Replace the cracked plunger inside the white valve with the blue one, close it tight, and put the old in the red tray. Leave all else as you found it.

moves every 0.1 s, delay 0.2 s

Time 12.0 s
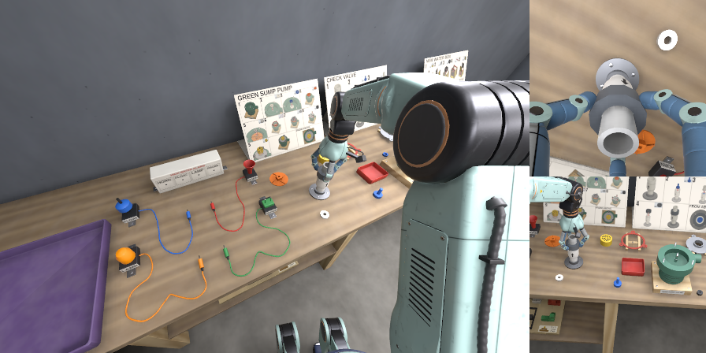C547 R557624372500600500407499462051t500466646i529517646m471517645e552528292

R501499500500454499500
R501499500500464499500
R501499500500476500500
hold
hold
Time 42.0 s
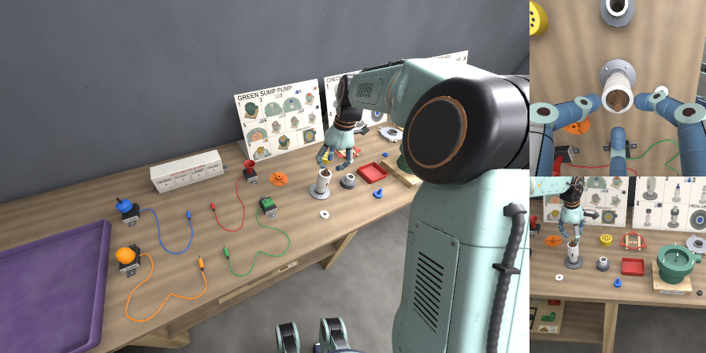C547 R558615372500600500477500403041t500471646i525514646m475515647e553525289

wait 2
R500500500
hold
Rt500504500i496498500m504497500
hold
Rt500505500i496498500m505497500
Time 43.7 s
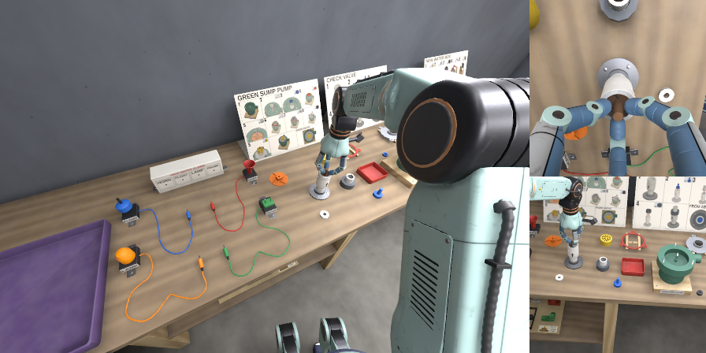C547 R557621372500600500477500403014t500484646i514509647m488507647e552527291

Rt500501500i499500500m501500500
R500500500t500508496i489494494m511494493
Rt500516490i478488484m522487483
Rt500520487i474485480m526485479
Rt500515491i480488486m520488485
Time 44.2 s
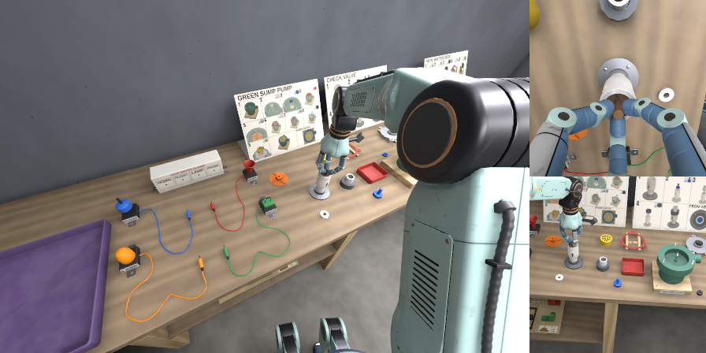C547 R557621372500600500477500403008t500487647i512507647m491505647e552527291

R500495500
R500483500
R502474499m520489486
R506472496499501500500
R517476492499504500500
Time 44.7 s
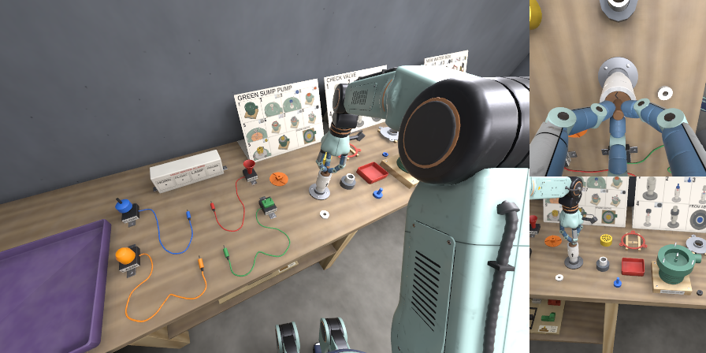C547 R557618372500600500477500403005t500488645i510506646m493504646e552526290

R533488484500508500500
R544499478500512500500
R548507476500515500500
R544517479500514499500t500517490i478486483m522487483
R533529484499509499500t500516491i479487485m521488485
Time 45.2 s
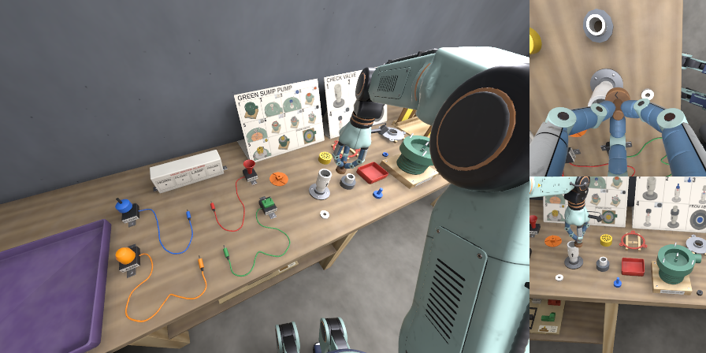C547 R570609365500600500466500406005t500488645i510506646m493504646e556521283

R522538489499505500500t500518489i476485482m523487482
R514543494500503500500t500520488i474484480m526485479
R508542496500502499500t500521487i473483478m527485478
R505539497500502499500
R503530498
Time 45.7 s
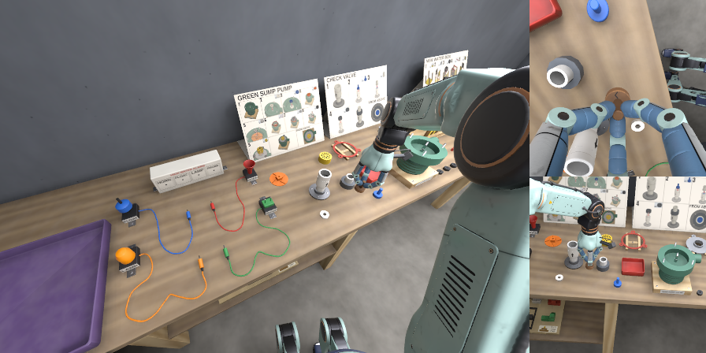C547 R586625357499600500452499413005t500488645i510506646m493504646e562522284

R502523499t500520488i475485480m524486480
R501516500t500517490i477486483m522487483
R500515500t500515492i480488486m519489486
R500511500
R500506499
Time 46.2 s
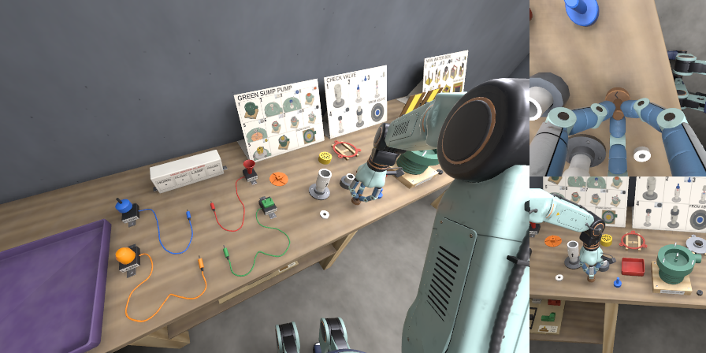C547 R588640356500600500450500413005t500488645i510506646m493504646e564527290

hold
Rt500517490i478486484m522488484
Rt500515491i480488486m519489486
Rt500509495i489493493m511494493
Rt500501500i499499500m501499500
Rt500498500i502501500m498501500
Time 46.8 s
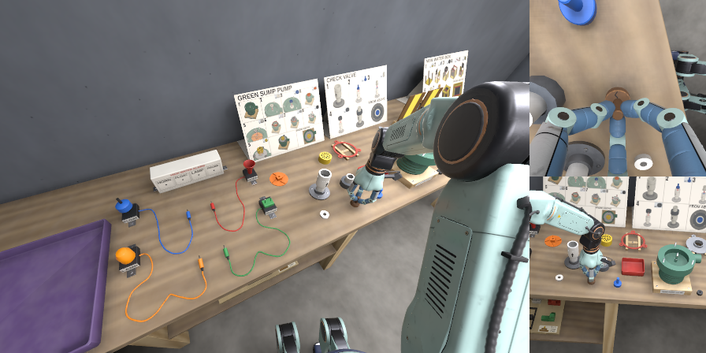C547 R588643356500600500450500413005t500488646i511506646m493504646e564528291

Rt500496500i503502500m497502500
Rt500491500i507504500m490506500
R500500501t500491500i508505500m489506500
Rt500495500i505503500m492505500
Rt500499500
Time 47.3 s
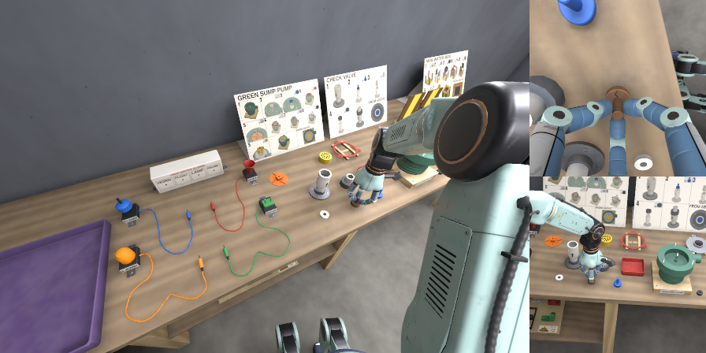C547 R588643356500600500450500413014t500483646i514508646m489506646e564528291

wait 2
Rm500500501
hold
R501492500
R502477500
R511470504500502500500
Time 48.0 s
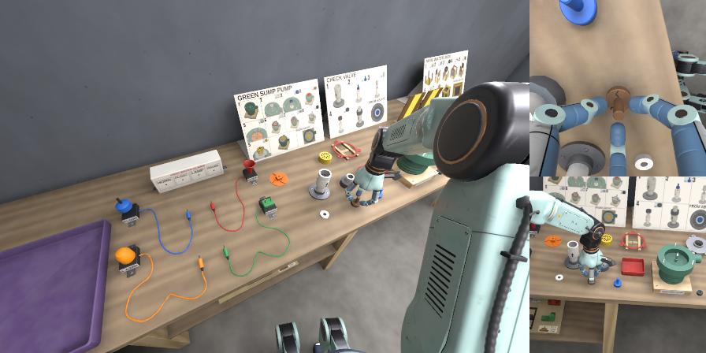C547 R588643356500600500450500413028t500478646i519511646m481511647e564528291

R530473512500506500500
R545484519499508500500
R549493520499508500500
R543499517500507500500
R532500512501505500500
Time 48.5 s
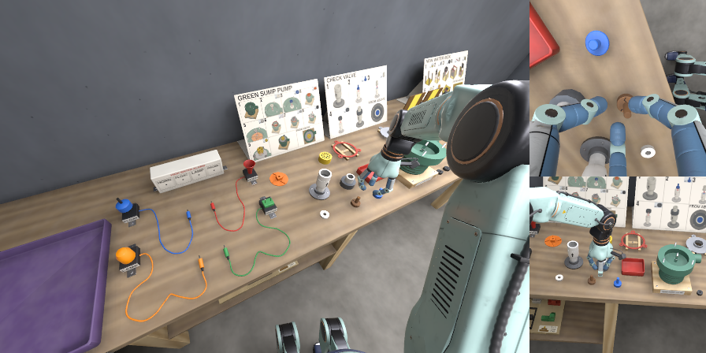C547 R599631361500600500444500417028t500478646i519511646m481511647e568528290

R519500508501503499500
R509500504
hold
hold
hold
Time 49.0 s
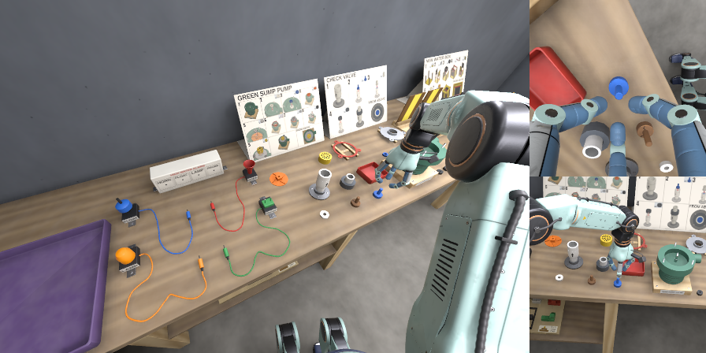C547 R614631366500600500437500422028t500478646i519511646m481511647e576535296

R499509499
R498519499
R499522499
R500520500
R500518499
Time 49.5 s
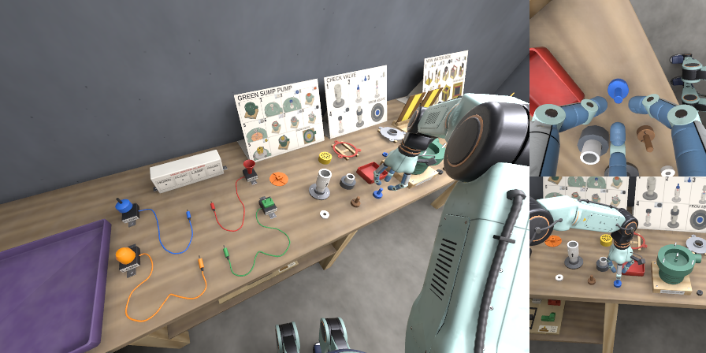C547 R614635366500600500437500422028t500478646i519511646m481511647e576536296

R500516500
R500509500
hold
hold
Rt500504501i497498501m505497500
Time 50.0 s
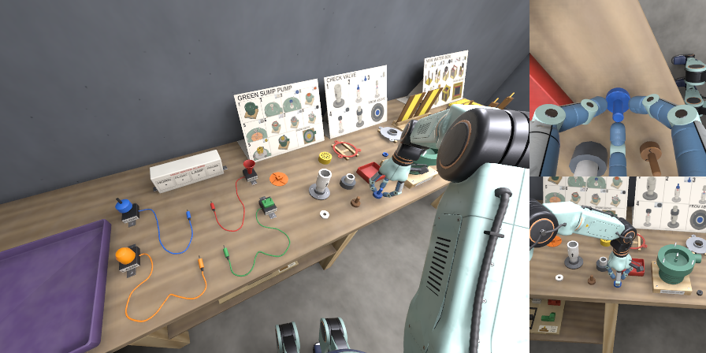C547 R614643366500600500437500422028t500478646i519511646m481511647e577539299

hold
Rt500504500i496498500m505497499
Rt500506500i495497500m505497500
Rt500506500i495497500m505497500
Rt500505500i495497500
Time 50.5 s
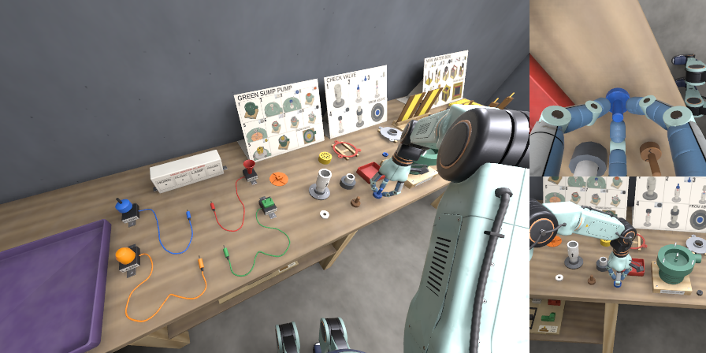C547 R614643366500600500437500422019t500482647i516509647m486508647e577539299

Rt500506500i495497500m505497500
Rt500506499i494497499m506497499
Rt500509495i488493493m512493493
Rt500517489i478487483m522487483
R500498500t500523484i470482474m530482474
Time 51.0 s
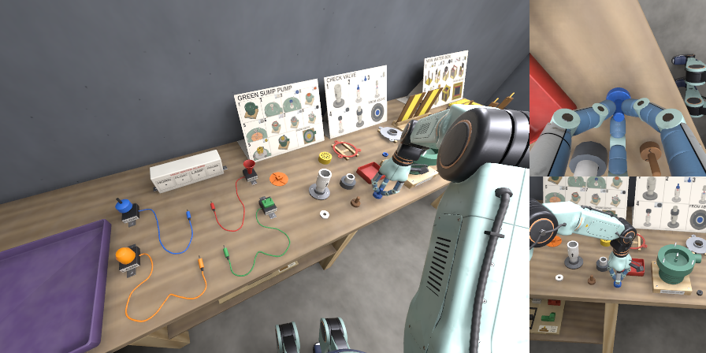C547 R614643366500600500437500422008t500489648i512507648m490506648e577539299

R500485500i471484476m529484476
R500470500
R500456500
R498447500t500521486m528484476
R489445500
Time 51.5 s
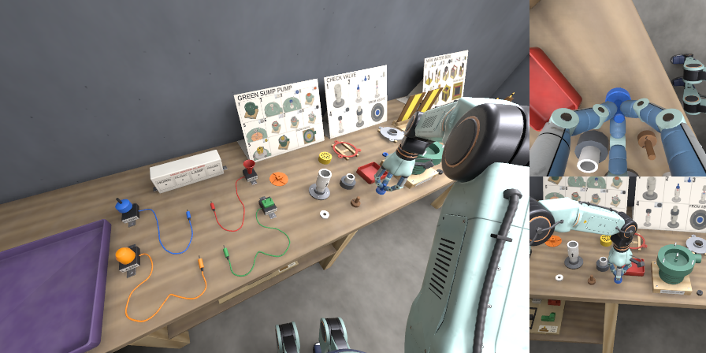C547 R614634366500600500437500422005t500490646i510506646m491505646e576537297

R478450501
R462466503499500501500
R450482505498500501500
R444494506
R442500506499499500500
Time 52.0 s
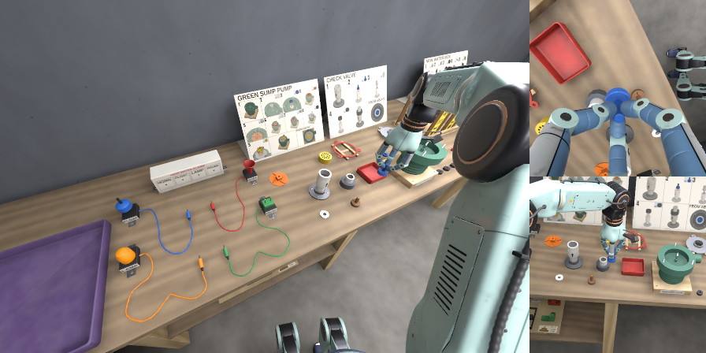C547 R602611367500600500437500422005t500490646i510506646m491505646e569528290

R442501505
R443501505500499501500
R449501504501499501500
R455501504501499500500
R466500503
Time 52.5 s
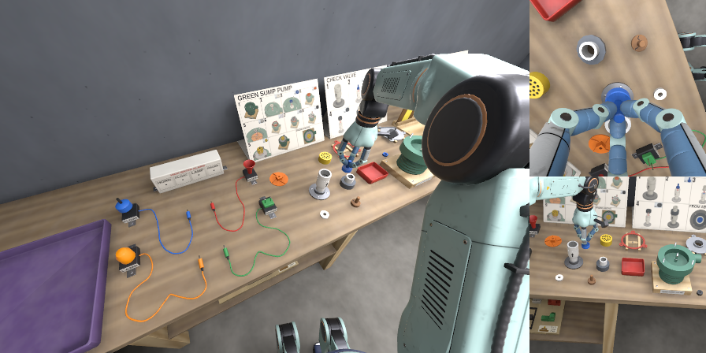C547 R571610370500600499439499421005t500490646i510506646m491505646e558525288

R476500502501499501500
R487500501
hold
hold
hold
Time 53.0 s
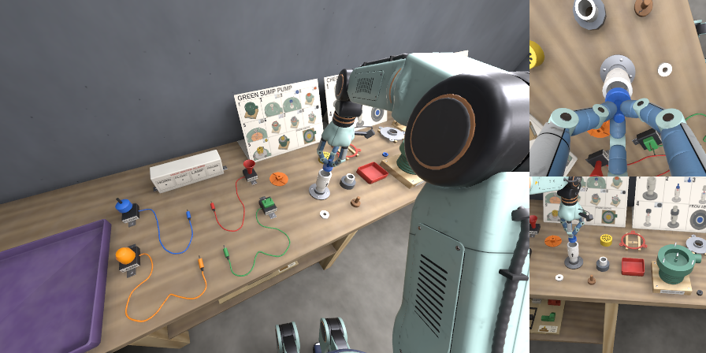C547 R557610372500600500440500420005t500490646i510506646m491505646e552524288

R500508500
R500515500
R500516501
R500513501
R500512500
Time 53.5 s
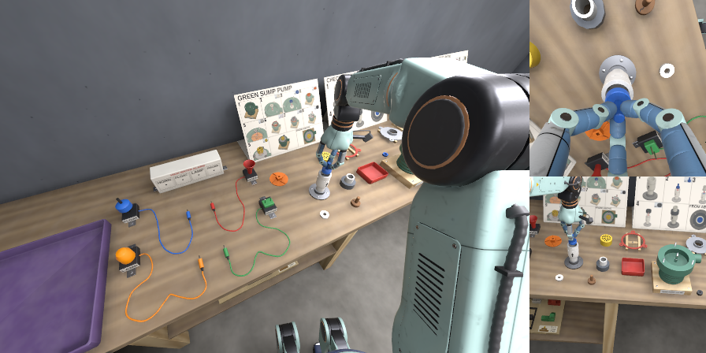C547 R557614372500600500440500420005t500490646i510506646m491505646e552525289

R500511500
R500511500
R500510500
R500506500
hold
